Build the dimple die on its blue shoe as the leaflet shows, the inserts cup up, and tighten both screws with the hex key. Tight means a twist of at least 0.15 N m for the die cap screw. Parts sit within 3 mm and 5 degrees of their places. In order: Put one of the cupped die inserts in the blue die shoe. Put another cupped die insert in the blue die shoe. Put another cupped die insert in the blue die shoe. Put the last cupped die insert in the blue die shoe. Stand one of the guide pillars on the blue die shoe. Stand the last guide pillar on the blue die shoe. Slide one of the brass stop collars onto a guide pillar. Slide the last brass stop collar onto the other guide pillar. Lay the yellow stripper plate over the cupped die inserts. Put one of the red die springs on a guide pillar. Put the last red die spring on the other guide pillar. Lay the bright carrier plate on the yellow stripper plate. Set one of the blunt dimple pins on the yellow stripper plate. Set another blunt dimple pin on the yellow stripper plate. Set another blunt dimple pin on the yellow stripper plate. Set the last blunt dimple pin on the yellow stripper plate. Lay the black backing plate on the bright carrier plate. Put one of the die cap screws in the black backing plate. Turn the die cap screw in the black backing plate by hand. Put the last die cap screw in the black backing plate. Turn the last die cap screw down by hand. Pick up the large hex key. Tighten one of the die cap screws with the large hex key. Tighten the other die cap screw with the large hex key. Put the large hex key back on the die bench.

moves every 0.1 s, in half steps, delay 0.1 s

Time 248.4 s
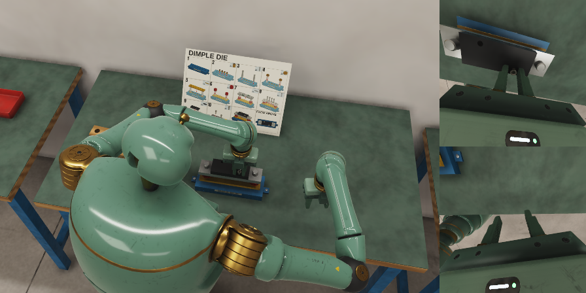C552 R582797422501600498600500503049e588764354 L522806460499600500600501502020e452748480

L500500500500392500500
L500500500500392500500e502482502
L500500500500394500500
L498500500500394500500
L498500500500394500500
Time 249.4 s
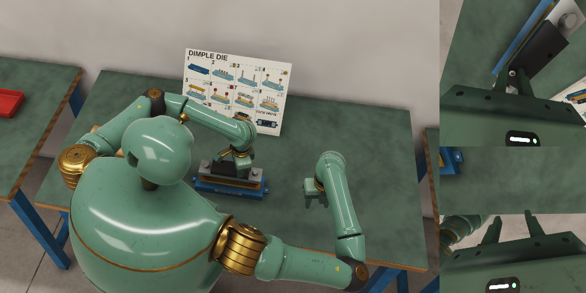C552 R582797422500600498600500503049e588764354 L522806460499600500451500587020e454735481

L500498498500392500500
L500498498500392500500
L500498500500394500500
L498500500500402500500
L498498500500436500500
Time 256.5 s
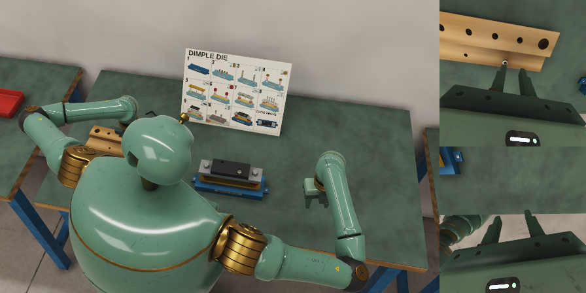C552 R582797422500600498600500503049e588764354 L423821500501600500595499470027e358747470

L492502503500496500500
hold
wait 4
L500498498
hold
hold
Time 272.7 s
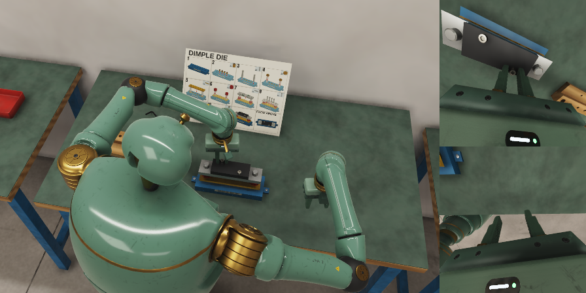C552 R582797422501600498600500503049e588764354 L507806472500600499400500502019e438733489

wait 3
L500500500500500500497
L500498500500500500497
L498498500500500500497
hold
hold
L498500500500544500500
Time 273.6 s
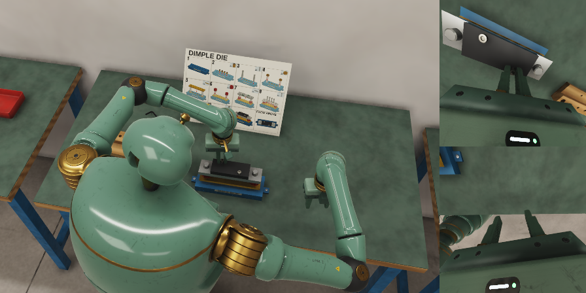C552 R582797422500600498600500503049e588764354 L507806472500600499400500501012e438733489

L498500500500590500500
L498500500500610498500
L498500500500610498500
L498500500500610498500
L498500500502610500500
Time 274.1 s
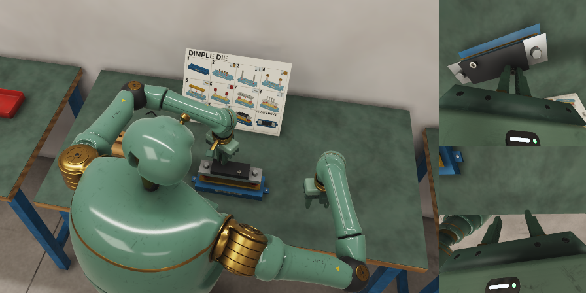C552 R582797422500600498600500503049e588764354 L507806472500600498440501580012e437739489

L498500500502610500500
L498500500500610500500
L498500500500610498500e494532495
L498500500500610498500
L498500500500610500500
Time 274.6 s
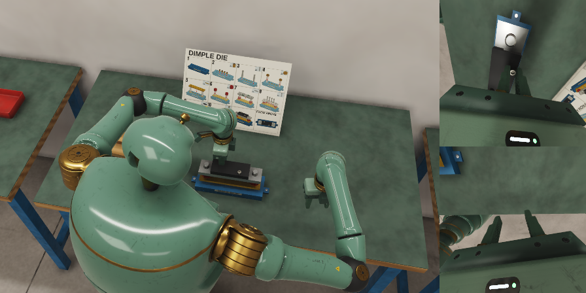C552 R582797422500600498600500503049e588764354 L507806472500600499536501593012e436746488

L498500500500610500500
L498500500500610498500
L498500500500610498500e497530494
L498500500500610500500
L498500500500610500500
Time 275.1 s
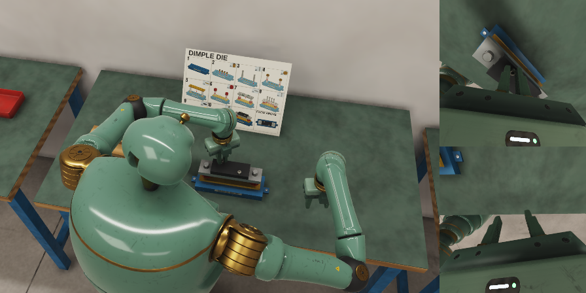C552 R582797422500600498600500503049e588764354 L507806472500600498598501519012e435753486

L498500500500610498500
L496500500500610498500
L496500500500610498500e499528490
L496500500500610498500
L496500500500610498500
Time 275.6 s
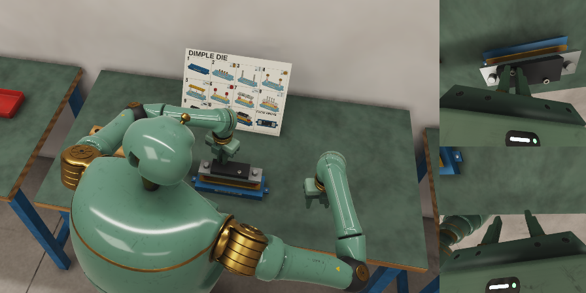C552 R582797422500600498600500503049e588764354 L507806472500600498569499427012e435759484

L496500500500610500500
L496500500502610500500e504526486
L496500500500610500500
L496500500500610500500
L496500500500602500500
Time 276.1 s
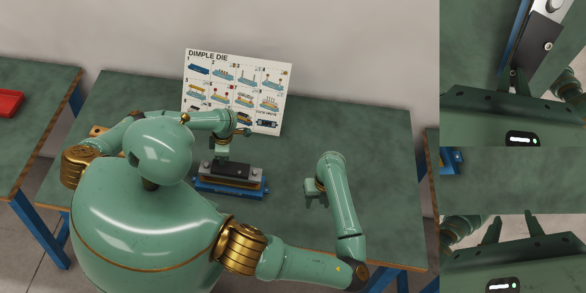C552 R582797422500600498600500503049e588764354 L507806472500600499466499406012e436765481

L496500500500564500500
L496500500500524500510
L496500500500504500508
L498500500500498500500
L500500500500484500500e500502498
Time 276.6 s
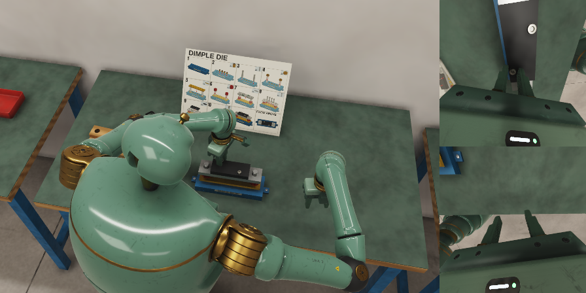C552 R582797422500600498600500503049e588764354 L507806472500600499450499413020e436767480

L500500500500464500500
L500500498500434500500
L500498500500408502500
L500498500500396502500
L500498500500394500500e497482512
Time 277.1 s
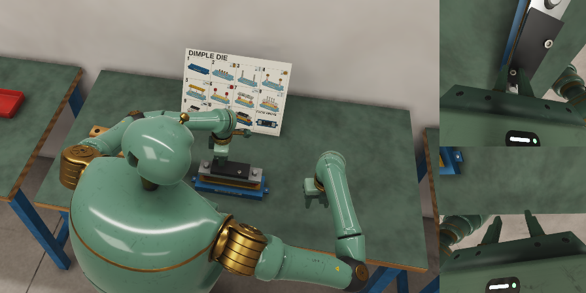C552 R582797422500600498600500503049e588764354 L507806472499600499520499402020e436763482

L498498498500394500500
L498500498500394500500
L500498500500394500500
L500498500500392502500
L500498500500392502500e501478506
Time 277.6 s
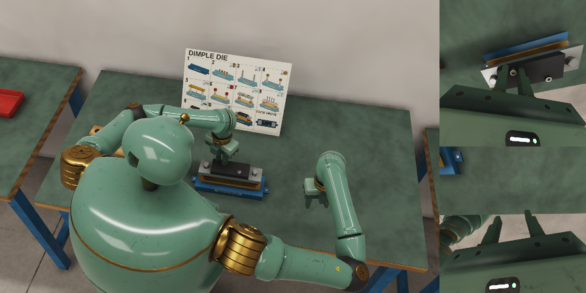C552 R582797422501600498600500503049e588764354 L507806472500600499593500462020e435757485

L500498500500394500500
L498500498500394500500
L500498498500392502500
L500498500500392502500
L500498500500394500500
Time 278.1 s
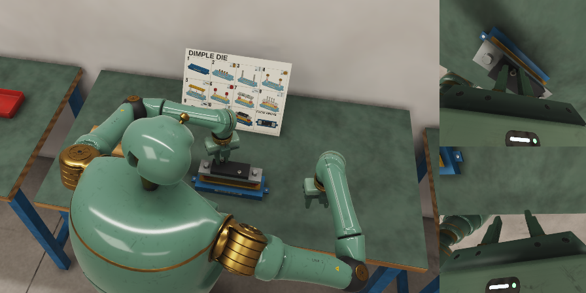C552 R582797422500600498600500503049e588764354 L507806472500600499588501547020e436750487

L498498500500394500500
L498498498500394502500e502482504
L500498498498392502500
L500500500500392500500
L500498500500394500500
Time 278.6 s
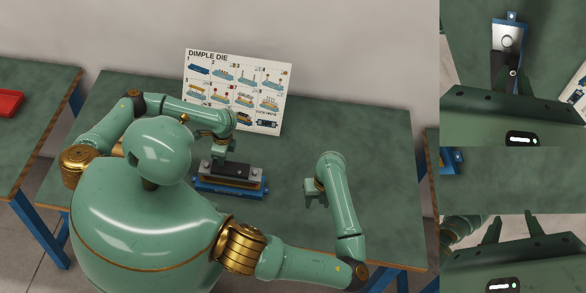C552 R582797422500600498600500503049e588764354 L507806472500600499510501600020e436745488

L500498500500394500500
L500498498500394500500
L500500498498394502500
L500498498498392502500
L500498500500392500500
